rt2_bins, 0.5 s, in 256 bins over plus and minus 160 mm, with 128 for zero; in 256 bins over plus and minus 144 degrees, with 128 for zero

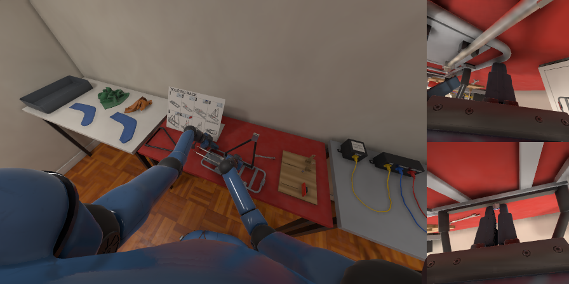R 594 -67 36, 67 -32 -67, 43 90 0, 9. L 669 88 28, 14 -69 -71, 98 18 1, 0. Base. Camera 102 12 805, 61 10 -78, 17 -99 0

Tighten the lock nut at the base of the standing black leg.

0 127 128 129 128 128 115 255 128 128 128 128 128 128 255 128 128 128
